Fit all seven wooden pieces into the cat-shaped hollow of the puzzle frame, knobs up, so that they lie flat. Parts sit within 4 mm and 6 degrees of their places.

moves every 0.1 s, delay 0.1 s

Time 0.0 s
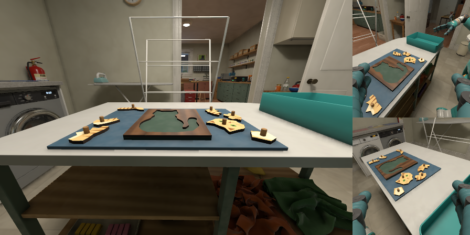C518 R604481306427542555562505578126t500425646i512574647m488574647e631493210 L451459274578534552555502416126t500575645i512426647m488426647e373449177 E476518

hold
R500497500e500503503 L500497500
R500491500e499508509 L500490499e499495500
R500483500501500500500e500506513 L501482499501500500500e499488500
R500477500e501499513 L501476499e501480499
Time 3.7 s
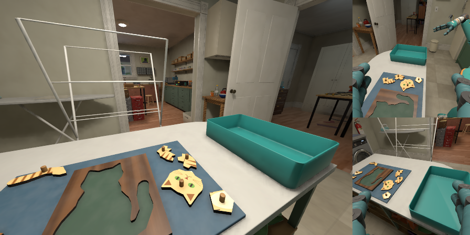C518 R604489300428542555562505578126t500425646i512574647m488574647e632519220 L451467270579534552555502416126t500575645i512426647m488426647e383436169 E476518

hold
hold
hold
R500500500 L500500500 E509512
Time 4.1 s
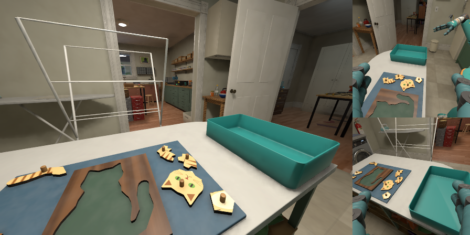C518 R604489300428542555562505578126t500425646i512574647m488574647e632519220 L451467270579534552555502416126t500575645i512426647m488426647e384436169 E476518

E529539
E553571
E571596
E576602
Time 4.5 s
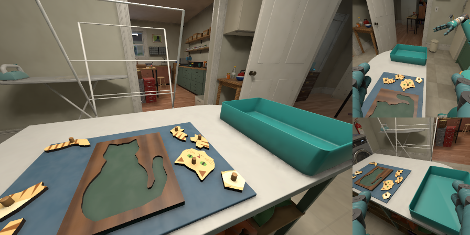C525 R611482288434542562570505571126t500425646i512574647m488574647e631513205 L456460272583534544546502411126t500575645i512426647m488426647e379429179 E484529

E565587
E541556
hold
hold
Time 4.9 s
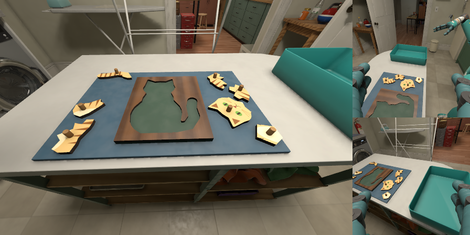C548 R628479256454542578587505549126t500425646i512574647m488574647e623509171 L474457286592534518519502402126t500575645i512426647m488426647e374426218 E499549

hold
hold
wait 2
L498500505t500496500i500504500m500504500
L496500510t500488500i500512500m500512500
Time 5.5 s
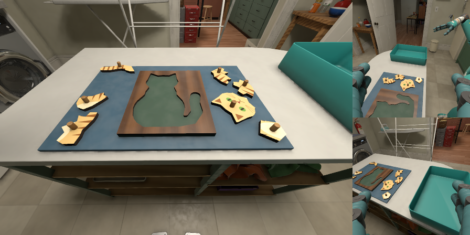C550 R621474257456542579588505547126t500425646i512574647m488574647e615504172 L469452290593534516517502401126t500575645i512426647m488426647e367421224 E500550

L497500508t500488500i500512500m500512500
Lt500490500i500511500m500511500
Lt500493500i500511500m500511500
Lt500495500i500511500m500511500
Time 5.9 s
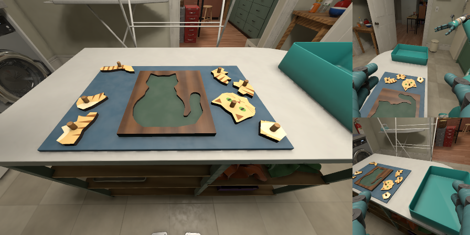C550 R621474257456542579588505547126t500425646i512574647m488574647e615504172 L468452293593534516517501401106t500562646i512439647m488439647e367421226 E500550

Lt500495500i500511500m500511500
Lt500494500i500511500m500511500
L499500500t500492500i500511500m500511500
L498500501499499500500t500491500i500511500m500511500
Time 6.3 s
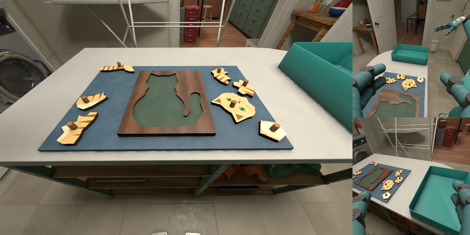C550 R621474257456542579588505547126t500425646i512574647m488574647e615504172 L468452293593534516517502401085t500555646i512453647m488453647e367421226 E500550

L495499503498498499500t500491500i500512500m500512500
L490498505497497499500t500491500i500512500m500512500
L486497507496496499500t500491500i500512500m500512500
L482497509495495498500t500492500i500512500m500512500
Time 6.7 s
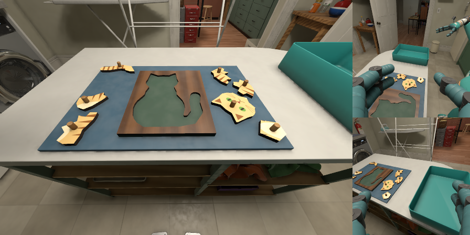C550 R621474257456542579588505547126t500425646i512574647m488574647e615504172 L465452294593533518519499402060t500544646i512467647m488467647e366422225 E500550

L478497510493494497500t500489500i500506500m500506500
L474497511492493496500t500488500i500505500m500505500
L471498512491492496500t500487499
L467500513488490496500t500496499i500504499m500504499
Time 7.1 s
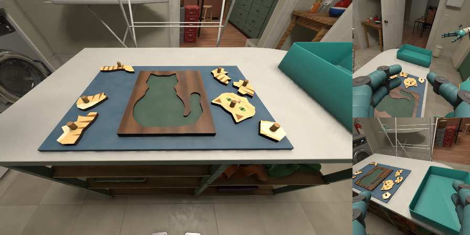C550 R621474257456542579588505547126t500425646i512574647m488574647e615504172 L456450299592531523528488405038t500532646i512477647m488477647e363427221 E500550

L464501513486490495500t500490496i500510497m500510497
L462504513486489494500t500498500i500501500m500501500
L460508513484489493500t500492499i500504499m500504499e490525492
L459511513482489492500t500500502i500495501m500495501e491528495
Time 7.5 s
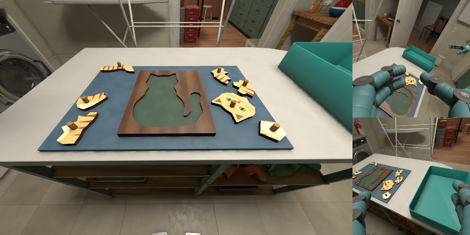C550 R621474257456542579588505547126t500425646i512574647m488574647e615504172 L440451305591529531540467414021t500522644i512484645m488484645e359435217 E500550

L460515514480488492500t500501501e492530497
L461520514478488492500e494529499
L464525514477488491500e495529501
Re500500500 L467530514475488490500e497534504
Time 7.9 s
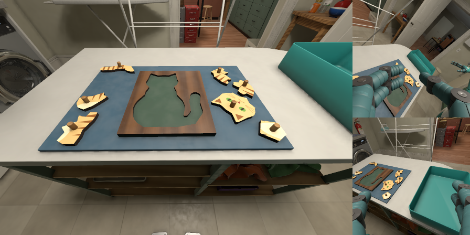C550 R621474257456541579588505547126t500425646i512574647m488574647e615504172 L424456310588528537547442433024t500521645i512480646m488480646e356447215 E500550

L471533515474488490500e499534508
L476538517472488490500e501533512
L481541518471488491500e503531514
L487544518470489491500e506532519
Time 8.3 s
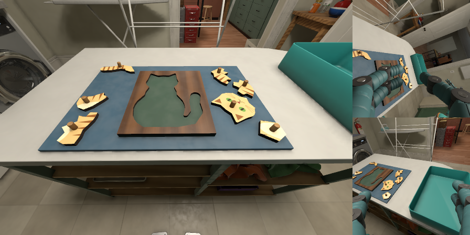C550 R621474257456542579588505547126t500425646i512574647m488574647e615505172 L409472318586531542543413475026t500522645i512479646m488479646e355463219 E500550

L494544519469489492500e508529523
L501548520467489493500e511528526
L507549520466489494500e513525529
L512545520467490496500e515521531
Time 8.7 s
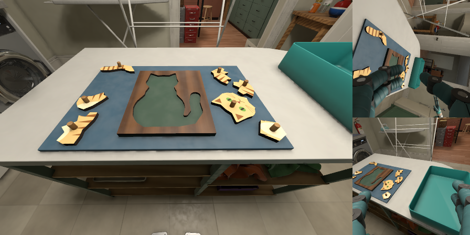C550 R621474257456542579588505547126t500425646i512574647m488574647e615504172 L406492327583540538532409525026t500522645i512479646m488479646e359476229 E500550

L517546520467490498500e518519534
L521543520468489500500e520515534
L525539519468489503500e522511535
L527538518469489505500e524509536
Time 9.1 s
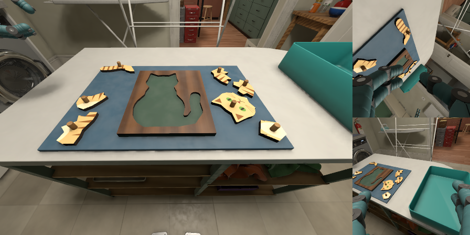C550 R621474257456542580588505546126t500425646i512574647m488574647e615504172 L413512336580553528521431570026t500522645i512479646m488479646e367485244 E500550

L527533517471488507500e526505535
L527527516473487509500e527501534
L526524514475487512500e528498533
L525522513477487513500e529496532
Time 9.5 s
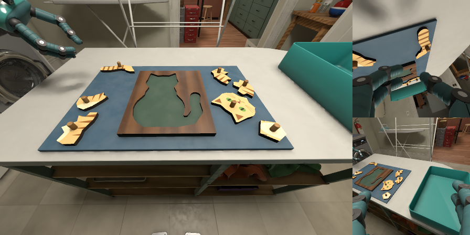C550 R621474257456542580588505546126t500425646i512574647m488574647e615504172 L425527343571570514510471595026t500522645i512479646m488479646e378487260 E500550

L522516513480486514500e529493530
L520512513483486516500e529491528
L517508512486486517500e528489525
L515504512488486517500e528488523
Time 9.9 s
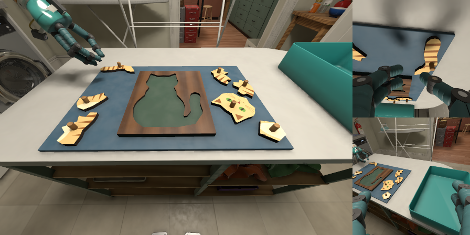C550 R621474257456542579588505546126t500425646i512574647m488574647e615504172 L434536349552585502493502600026t500522645i512479646m488479646e391485273 E500550

L513500512491486517500
L510499511493486516500
L508495511495486515500
L506494510497487514500
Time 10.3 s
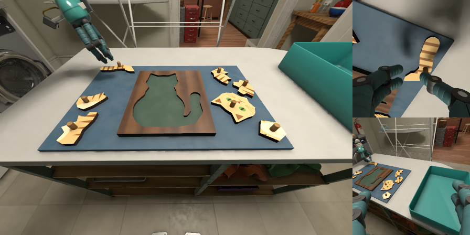C550 R621474257456542579588505546126t500425646i512574647m488574647e615504172 L439536354530595497470512594026t500522645i512479646m488479646e403479282 E500550

L505493509499489513500
L504493508500490512500
L503492507500491510500
L503493506500493508500
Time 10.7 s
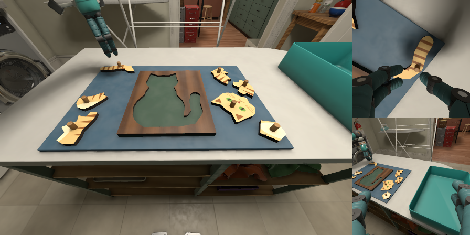C550 R621474257456542579588505546126t500425646i512574647m488574647e615504172 L441534358511599498451507587026t500522645i512479646m488479646e412474287 E500550

L501494505501495507500
L501496504501496505500
L500497502
L500498501500499501500
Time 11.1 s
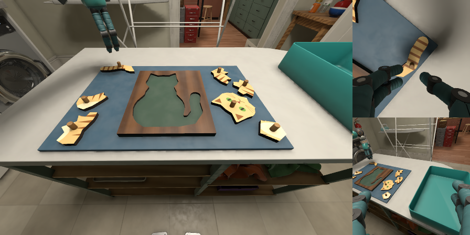C550 R621474257456542579588505547126t500425646i512574647m488574647e615504172 L442531360501600500443501582026t500522645i512479646m488479646e417472289 E500550

hold
L501501500
hold
hold
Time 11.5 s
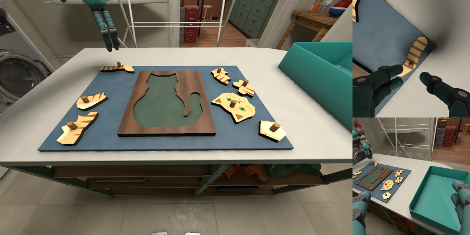C550 R621474257456542579588505547126t500425646i512574647m488574647e615504172 L442531360500600500442500581026t500522645i512479646m488479646e417471290 E500550

hold
L500505501501500499500t500495500i500504500m500504500
L500512502502500499500
L501518502502500500500t500495500i500505500m500505500
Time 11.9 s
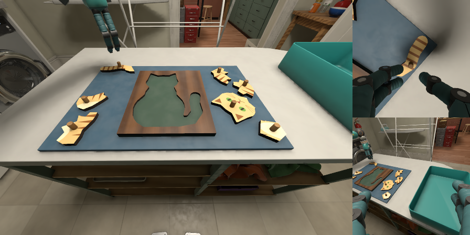C550 R621474257456542579588505547126t500425646i512574647m488574647e615504172 L442532361501600501442500581022t500520645i512481646m488481646e417472289 E500550

L501521502503500500500t500495500i500505500m500505500
L500522502t500495500i500505500m500505500
L500520501t500495500i500505500m500505500
L501516500t500495500i500505500m500505500
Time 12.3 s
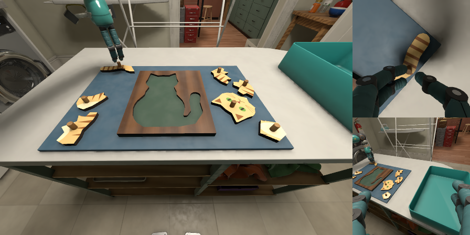C550 R621474257456542579588505546126t500425646i512574647m488574647e615504172 L442541362501600504442497581010t500514645i512486646m488486646e418476289 E500550

L500512500t500495500i500505500m500505500
Lt500495500i500505500m500505500
Lt500501500i500499500m500505500
Lm500506500
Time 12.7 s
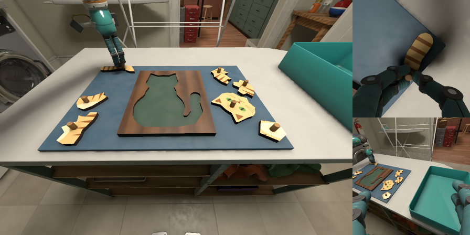C550 R621474257456542579588505547126t500425646i512574647m488574647e615504172 L442545362501600504442497581002t500510646i512490647m488491647e420478288 E500550

L500501500t500496499i500503499m500502499
hold
Lt500495499
L500499500
L500493500
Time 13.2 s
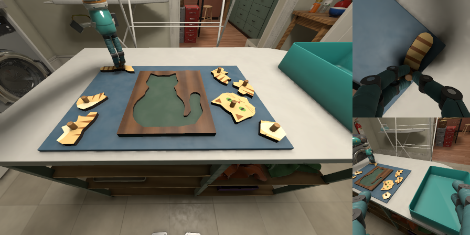C550 R621474257456542579588505547126t500425646i512574647m488574647e615504172 L442545362501600504442497581001t500509646i512490647m488492647e420478288 E500550

L501486500
L503479498501502499500
L507476495500506499500
L515480487500513500500
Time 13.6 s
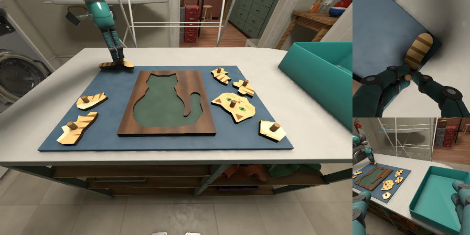C550 R621474257456542579588505547126t500425646i512574647m488574647e615504172 L443541362501600504442497582001t500509646i512490647m488491647e417476288 E500550

L526486479500520500500
L535493469500527500500
L542497464500532500500
L545500462499535499500
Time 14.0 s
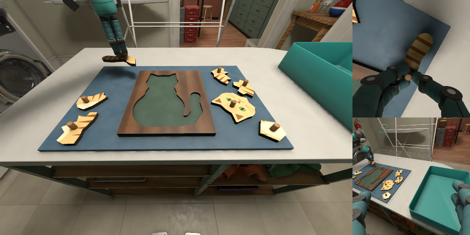C550 R621474257456542579588505547126t500425646i512574647m488574647e615504172 L454533352502600504469496595001t500509646i512490647m488491647e411475287 E500550

L547500461499536499500e506508500
L547500461499536500500
L547500461499536500500
L546499461499535499500
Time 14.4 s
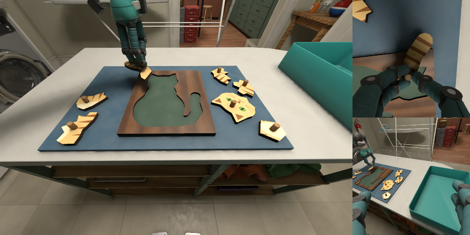C550 R621474257456542579588505547126t500425646i512574647m488574647e615504172 L474534335503600502523497597001t500509646i512490647m488491647e413478287 E500550

L546499460499536499500
L546499461500536499500
L546500462500535499500
L542500466499531500500
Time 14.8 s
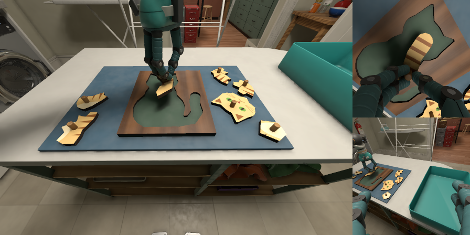C550 R621474257456542579588505547126t500425646i512574647m488574647e615504172 L494533317504600500571497571001t500509646i512490647m488491647e422479289 E500550

L535501471499527500500
L524504479500519500500
L515507487500511499500
L507508494500505499500
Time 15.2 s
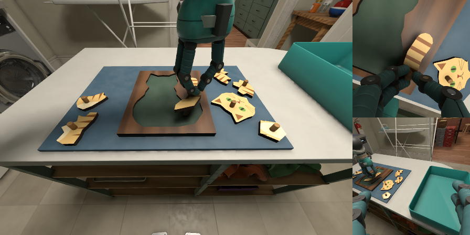C550 R621474257456542579588505547126t500425646i512574647m488574647e615504172 L509534304503600498593498537001t500509646i512490647m488491647e434479290 E500550

L502508499
L500504501
hold
hold
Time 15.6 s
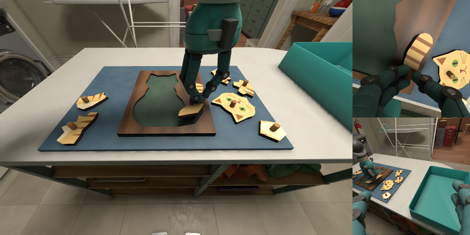C550 R621474257456542579588505547126t500425646i512574647m488574647e615504172 L511537303504600498595497532001t500509646i512490647m488491647e435480290 E500550

L499501498502499502500
L499502497504499503500
L500504497504499503500
L500506497
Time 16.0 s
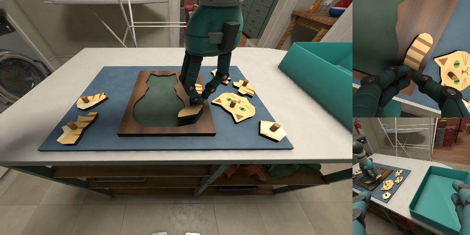C550 R621474257456542579588505547126t500425646i512574647m488574647e615504172 L511538302502600500594498533001t500509646i512490647m488491647e436480290 E500550

L500508498501500501500
L499508500
L500505500
L500502500
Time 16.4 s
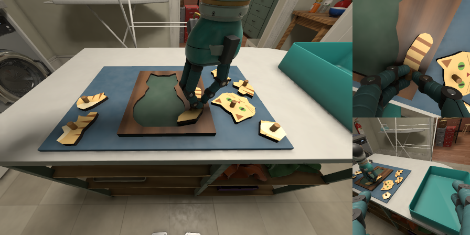C550 R621474257456542579588505547126t500425646i512574647m488574647e615504172 L511541301499600504594499534001t500509646i512490647m488491647e437481289 E500550

hold
hold
L500501500
hold
L500502499
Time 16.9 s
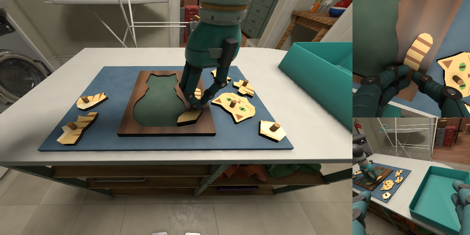C550 R621474257456542579588505547126t500425646i512574647m488574647e615504172 L511542301499600504594499534001t500509646i512490647m488491647e437482289 E500550

L500503499
L500503500
L500503500
L500504500
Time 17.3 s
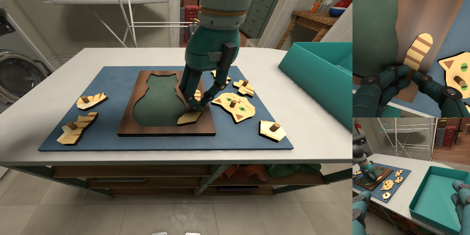C550 R621474257456542579588505547126t500425646i512574647m488574647e615504172 L511543301499600504594499534001t500509646i512490647m488491647e437482289 E500550

L500504500
hold
hold
hold
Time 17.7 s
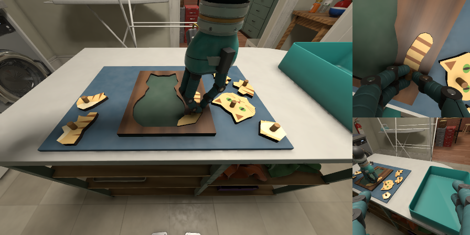C550 R621474257456542579588505547126t500425646i512574647m488574647e615504172 L511544301499600503594499534001t500509646i512490647m488491647e437483289 E500550

L500500500500501500500t500499499i500502499m500500499
Lt500505499i500497499m500495499
L500500500500501500500t500511500i500491500m500490500
L500499501t500512500i500490500m500489500
L500494501i500492500
